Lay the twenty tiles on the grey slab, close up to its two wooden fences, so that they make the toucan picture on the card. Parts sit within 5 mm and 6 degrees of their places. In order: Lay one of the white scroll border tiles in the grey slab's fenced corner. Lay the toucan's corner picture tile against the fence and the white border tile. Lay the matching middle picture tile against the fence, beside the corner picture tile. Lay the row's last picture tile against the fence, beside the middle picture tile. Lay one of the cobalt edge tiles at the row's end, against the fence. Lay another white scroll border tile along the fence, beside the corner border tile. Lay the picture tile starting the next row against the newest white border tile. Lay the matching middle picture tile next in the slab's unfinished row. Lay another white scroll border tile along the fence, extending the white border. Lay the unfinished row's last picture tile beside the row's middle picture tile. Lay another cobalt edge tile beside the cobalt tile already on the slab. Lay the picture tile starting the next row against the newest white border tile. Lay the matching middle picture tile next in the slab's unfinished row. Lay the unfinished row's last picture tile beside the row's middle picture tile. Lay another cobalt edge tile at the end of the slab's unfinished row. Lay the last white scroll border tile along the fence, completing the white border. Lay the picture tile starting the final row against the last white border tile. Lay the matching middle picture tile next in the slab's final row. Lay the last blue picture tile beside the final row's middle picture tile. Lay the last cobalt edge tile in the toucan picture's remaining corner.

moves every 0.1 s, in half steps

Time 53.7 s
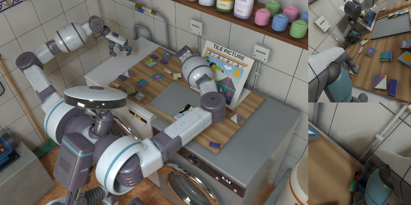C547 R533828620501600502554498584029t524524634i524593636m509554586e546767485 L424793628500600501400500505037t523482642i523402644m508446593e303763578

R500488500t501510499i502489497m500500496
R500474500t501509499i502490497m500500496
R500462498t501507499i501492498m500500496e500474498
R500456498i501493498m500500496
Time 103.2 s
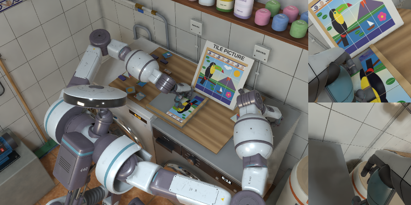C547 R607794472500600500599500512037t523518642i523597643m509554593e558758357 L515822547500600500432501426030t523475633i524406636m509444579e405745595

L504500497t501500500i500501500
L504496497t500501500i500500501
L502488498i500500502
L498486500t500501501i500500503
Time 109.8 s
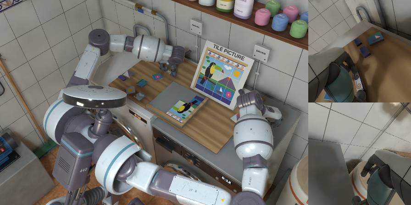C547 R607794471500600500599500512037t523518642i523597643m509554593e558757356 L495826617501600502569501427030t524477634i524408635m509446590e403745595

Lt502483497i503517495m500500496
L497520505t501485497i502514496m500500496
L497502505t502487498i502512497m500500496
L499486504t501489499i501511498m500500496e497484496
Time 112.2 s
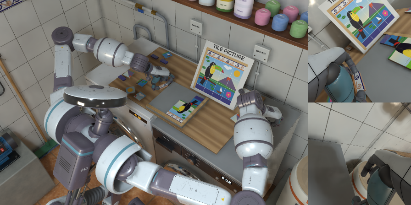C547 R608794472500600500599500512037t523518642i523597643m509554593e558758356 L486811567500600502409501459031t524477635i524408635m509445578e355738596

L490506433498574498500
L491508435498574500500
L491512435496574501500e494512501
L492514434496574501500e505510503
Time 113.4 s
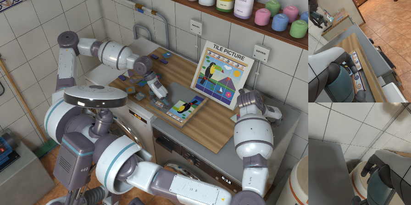C547 R608795472500600500599500512037t523518642i523597643m509554593e558758357 L482816538501600501424500566031t524477635i524408635m509445578e360747599

L500500500
hold
L500502500
L498512500
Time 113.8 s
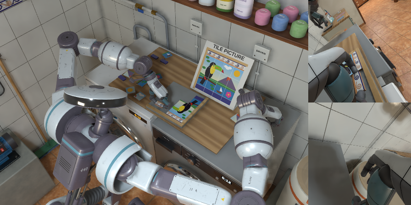C547 R608794472500600500599500512037t523518642i523597643m509554593e558758357 L482816538501600500424500566031t524477635i524408635m509445578e359748599

L496524501
L494530501
L496526501
L495516497500502500500
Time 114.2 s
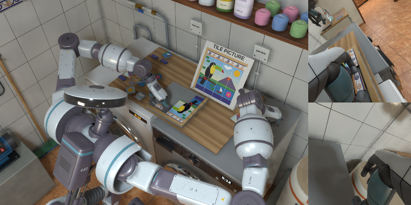C547 R608794472500600500599500512037t523518642i523597643m509554593e558758357 L481822538501600500424500566031t524477635i524408635m509445578e359750599

L495510493
L495506493
L497506496
L497504496
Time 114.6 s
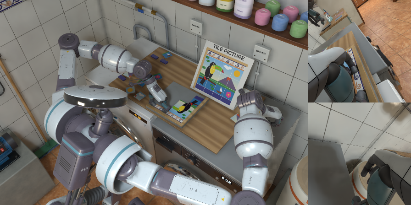C547 R608794472500600500599500512037t523518642i523597643m509554593e558758357 L480823537501600500425501566031t523477635i524408635m509445578e359751599

L497504496
hold
hold
L498500498t500496499i500504499e504490497
L498498498t501500500i500501500e502488498
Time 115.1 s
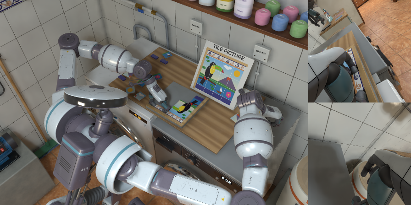C547 R608795472500600500599500512037t523518642i523597643m509554593e558758357 L480823537501600500425501566031t523477635i524407635m509445578e359751599

L497492496t500501501i500500501e502490498
L497486496t499501502i500500502e500494498
L500486500t497501503i499500503e496498501
L502488502500500498500t499501503i500499503
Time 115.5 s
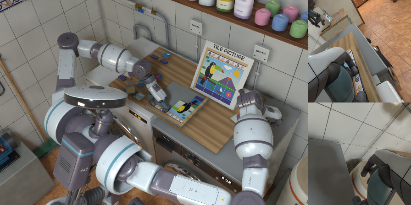C547 R608795472500600499599500512037t523518642i523597643m509554593e558758357 L480821536501600500425500566033t522478637i524406637m509445578e359750599

L505486505493500491500t498503506i499497506m500501506
L503492506486500484500t501503504i499497505m500500507
L505492503483498480500t499502503m500500507
L508492497483498480500m500500507
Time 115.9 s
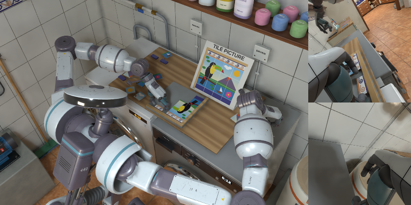C547 R608794472500600500599500512037t523518642i523597643m509554593e558758356 L481818537511599491425514565038t521482643i523403643m509445586e353755599

L516496484488500488500t501500500m500500507
L525498476t501500500m500500505e521500505
L524502472e531488506
L517500479t501500500e525486502
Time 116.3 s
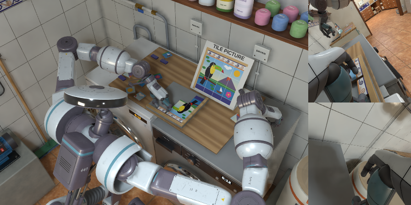C547 R608795472500600500599500512037t523518642i523597643m509554593e558758357 L485818533515598487426519565037t522482643i523403643m509445592e355756599

L510500484
L505500491
L503502495
L502500498
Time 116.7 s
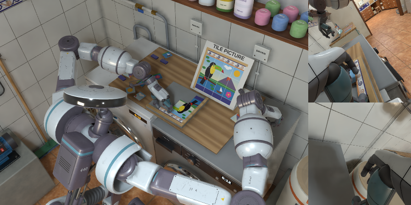C547 R608794472500600500599500512037t523518642i523597643m509554593e558758357 L487818531515598487426519565038t523482643i523403643m509445592e358755600

hold
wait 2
L495496505t499503506i499497506
L489490510t498503507i499498506
L488474512i499498504
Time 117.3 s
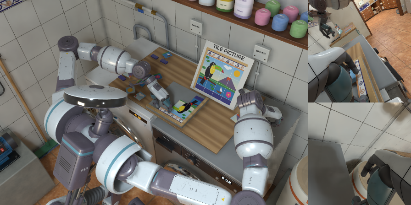C547 R608795472500600500599500512037t523518642i523597643m509554593e558758356 L486817531515598487426519564042t522485648i522400649m509445592e356755599

L488460514500502500500t500500501m500500501
L484466529502516502500
L477484550503532504500e490518501
L468490573505550505500e503524504
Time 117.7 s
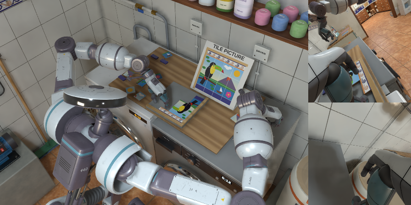C547 R608794471500600500599500512037t523518642i523597643m509554593e558758356 L482811537513598487433518572042t522485649i521399649m509445593e353757599

Re500500498 L460482587505560505500e515520504
L457480591505566505500e523510505
L455484593507566507500e533500505
L455494591507566507500e541500506
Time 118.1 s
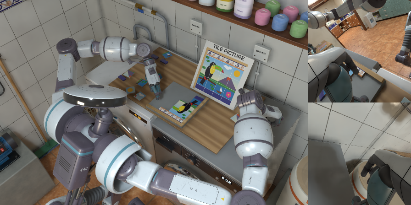C547 R608794472500600500599500512037t523518642i523597643m509554593e558757356 L475808552507599487463515592042t522485649i521399649m509445593e355759600

L457498593509566507500e548502507
Re500504500 L457502593509568505500e545498506
L455508593511568504500e541496504
L453510592510568503500e537496503
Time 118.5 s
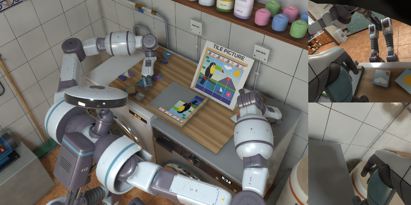C547 R608794472500600500599500512037t523518642i523597643m509554593e558757356 L465807573500600491513509599042t522485649i521399649m509445593e362760601

L452520590510566503500e529498502
L458524585510562503500
L463522576510554501500e512490500
L470526557508542501500e508476499
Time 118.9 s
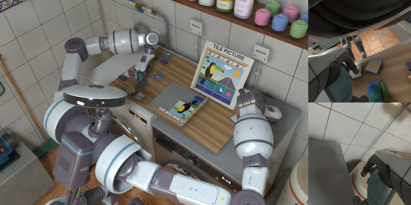C547 R608795472500600500599500512037t523518642i523597643m509554593e558757356 L456811590499600496552504585042t522485649i521399649m509445593e366760601

L479520539506530501500e504468497
L491510522504516501500e504476497
hold
L500500502
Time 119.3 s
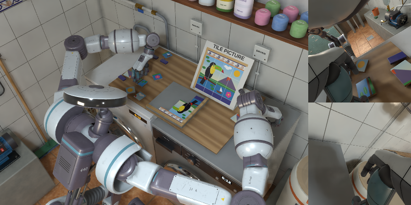C547 R608794472500600500599500512037t523518642i523597643m509554593e558757356 L453814595499600499563502578042t522485649i521399649m509445593e366756601

hold
hold
L502516500502502500500e504490499
L504530499e506486499
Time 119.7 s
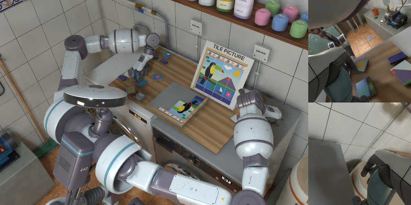C547 R608795472500600500599500512037t523518642i523597643m509554593e558757356 L453814595499600499563501578042t522485649i521399649m509445593e366755601

L502536500e504494499
L500530500e500500500
L498526500
L500522500
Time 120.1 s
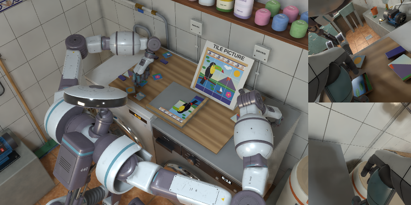C547 R608794472500600500599500512037t523518642i523597643m509554593e558757356 L454821595499600500564501577042t522485649i521399649m509445593e367755601

L500512500
Lt499500500
Lt498501500
hold
hold
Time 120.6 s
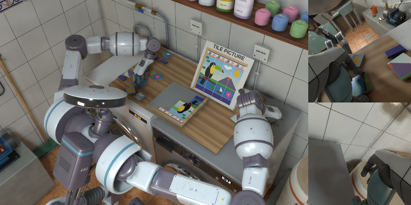C547 R608794472500600500599500512037t523518642i523597643m509554593e558757357 L454822596499600501564500577042t521484648i521399649m509445593e367755601

L502518500t501497494i501503494
L502532500t502495491i502504492
L500540498t502495492i502504492
L495542497t502493491i502504492
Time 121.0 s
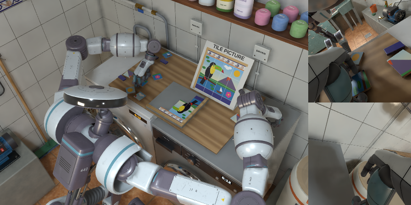C547 R608794471500600500599500512037t523518642i523597643m509554593e558757356 L455825596500600501564499577037t523482640i523403641m509445593e367756601

L496540499t501494493i501506494
L496540501t501494496i501507497
Lt500500502i500503500
L497530505t500496502i501508500m500500498
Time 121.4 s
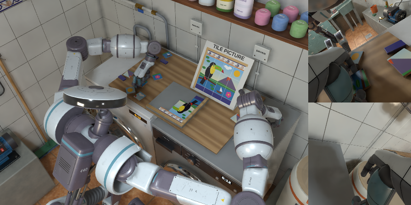C547 R608794471500600500599500512037t523518642i523597643m509554593e558757356 L454827595499600501563500577031t524476634i524405634m509445593e368758601

Lt500489501i502515498m500501496
Lt501484499i503519496
Lm500500496
L498518502t501486498i502515497m500500496
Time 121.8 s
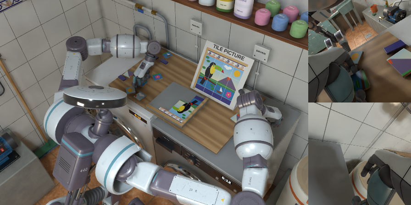C547 R607794471500600500599500512037t523518642i523597643m509554593e558757357 L454827595499600501563500577029t523476633i525407634m509446588e368758601

L498500502t502488499i502513498m500500496e496492499
L498484502t501489499i501511498m500500496e498486498
L498472502t501490499m500500496e498486498
L500462500t501491498i502510497m500500496e498486498
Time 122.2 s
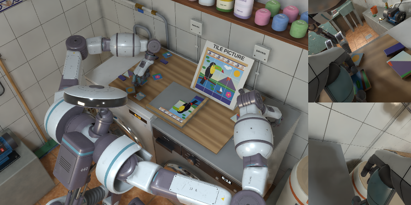C547 R608795472500600499599500512037t523518642i523597643m509554593e558758357 L454823596499600500564501577030t524477635i524408635m509446583e367756601

L500456500i502509498m500500496e500482498
L513458492500492500500i501509498m500499497e502482498
L534464481500476500500t500492498e514486500
L560468465500458500500i501508498m500499499e528484498
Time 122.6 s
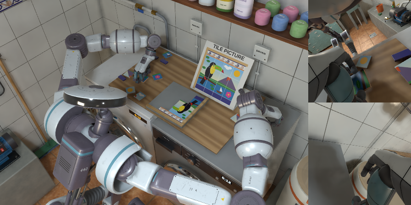C547 R608794472500600500599500512037t523518642i523597643m509554593e558757356 L458815593499600500555500583030t524477635i524408635m509445579e368753600

L580474454500446500500e532488499
L591476446500438500500e534490499
L593482444500434498500e526490498
L593488444500432498500e522492499
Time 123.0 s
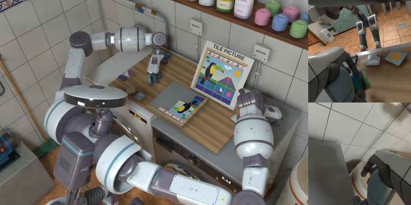C547 R608795472500600500599500512037t523518642i523597643m509554593e558758356 L475811582498600501516500599031t524477635i525407635m509444579e375750600

L593494446497432496500e520494499
Re500500498 L595496446497434496500e518490497
L593504444499434496500e520488497
L593510442499434496500e520490497
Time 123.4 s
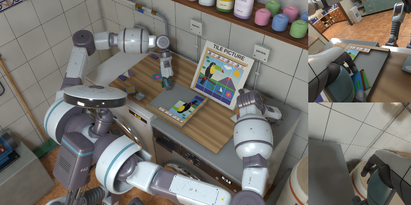C547 R608795472500600499599500512037t523518642i523597643m509554593e558758357 L494811571498600500471499596031t524477635i525407635m509444579e380748599

L595512444499434496500e523480495
L589520447499436496500e523482495
L582524450499440496500e531474491
L569520458499452494500e527470490
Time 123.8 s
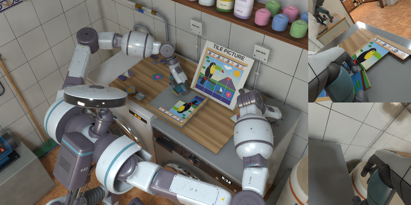C547 R608794472500600500599500512037t523518642i523597643m509554593e558758357 L511815561498600499434499575031t524477635i525407635m509444579e387743598

L550512468501464494500e523474491
L530506482501478496500e511484494
hold
L502500500
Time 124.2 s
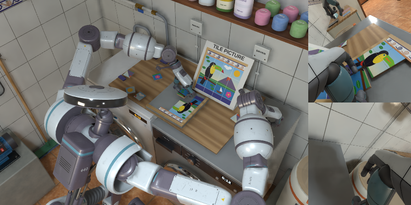C547 R608794472500600500599500512037t523518642i523597643m509554593e558758357 L516816558499600500425500566031t524477635i525407635m509444579e391739596

L500500500
hold
hold
hold
L499512496500498500500
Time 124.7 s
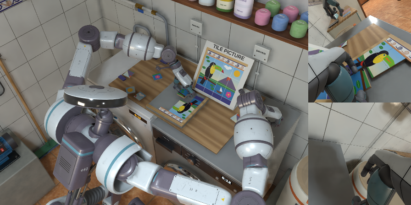C547 R608794472500600500599500512037t523518642i523597643m509554593e558758357 L516816558500600499425500566031t524477635i525407635m509444579e391739596

L501524494500496500500
L501530494
L502524498
L495518497
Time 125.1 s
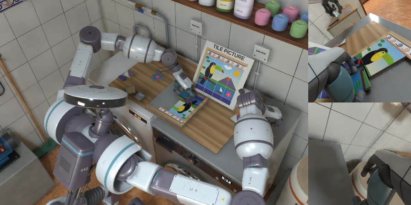C547 R608795472500600500599500512037t523518642i523597643m509554593e558758357 L517821557500600499424500565031t524477635i525407635m509444579e391741597

L493512493
L493508493e500492498
L497506494e502492498
Le502500500
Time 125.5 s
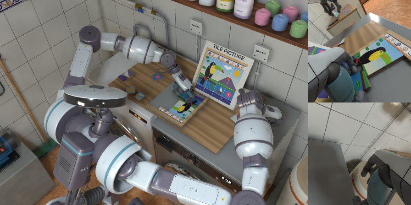C547 R608794472500600500599500512037t523518642i523597643m509554593e558758357 L516823556500600499424500565030t523477635i525408635m509444579e391740597

L497504496500500500500
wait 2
L497502496t501494499i501506499
L497498496t500498500i500502500
L499492496t500500501i500500501
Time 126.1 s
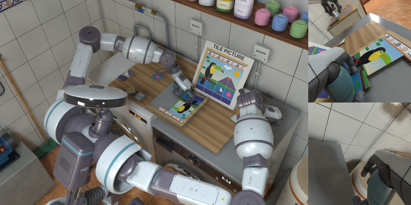C547 R608795472500600500599500512037t523518642i523597643m509554593e558758357 L516823556500600499424501564031t523477635i524407635m509444579e390741597

L500488498t500501501i500500501
L500486500t498500501i500500502
L503488504498500498500t499502503i499499503
L505490507493500491500t499504507i498496507m500501506
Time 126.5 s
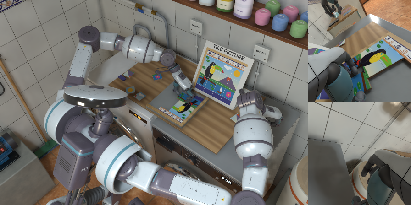C547 R608794472500600500599500512037t523518642i523597643m509554593e558758356 L516820556501600499424501565033t521478637i524406638m509444579e390741597

L506492511486500484500t499503506m500502509e469540513
L505492507483500480500m500502509e464546513
Re500500498 L510492497483500480500m500500507
L519494481t501500500m500499505
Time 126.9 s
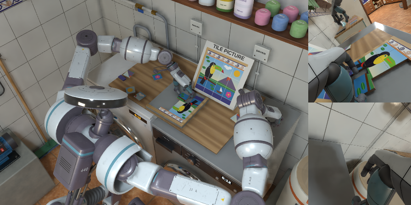C547 R608795472500600499599500512037t523518642i523597643m509554593e559759357 L518819556512599489425516564036t520481643i523402644m509447589e384749599

L525496474495500495500
L523502474t502500499
L517502481
L512500488
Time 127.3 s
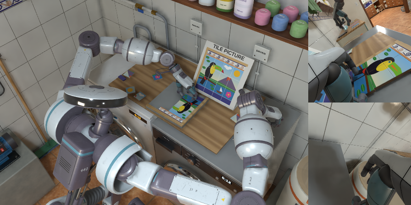C547 R608795472500600500599500512037t523518642i523597643m509554593e558758356 L522818551514598487425519564037t522481642i523402644m509446592e388749599

L507500491
L505500495
hold
Lt500499500
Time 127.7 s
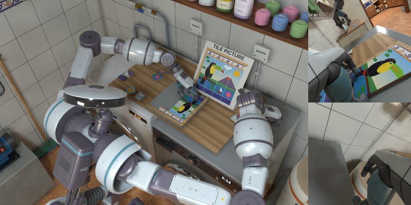C547 R607794472500600500599500512037t523518642i523597643m509554593e558758357 L523818551514598487425519564038t523483642i523402644m509446592e389749599

L502502498
hold
L498500500t499501506i499497506
L493498505t499500506m500500501
L489486510t499499505
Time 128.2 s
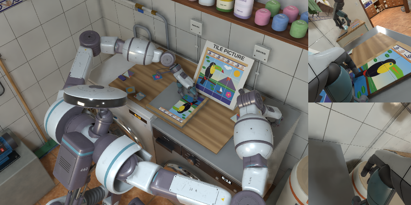C547 R608794472500600500599500512037t523518642i523597643m509554593e558758356 L523817551514598487425519564042t522485646i522400648m509446592e389749599

L488468512t499498501i500500501
L485460524t500498499e480484499
L480472545502500502500t500502500
L475484576505502503500
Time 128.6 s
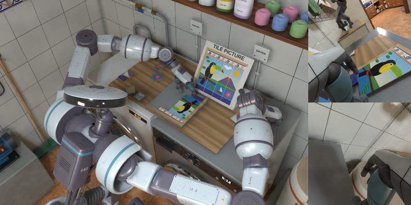C547 R608794472500600500599500512037t523518642i523597643m509554593e558758357 L519811556514598487425519564040t521482648i521399650m509446593e384747599

L466486602505502505500e466514505
L462482615505502505500e464508503
L458482617505502505500e472504502
L458486617505504505500e480502501
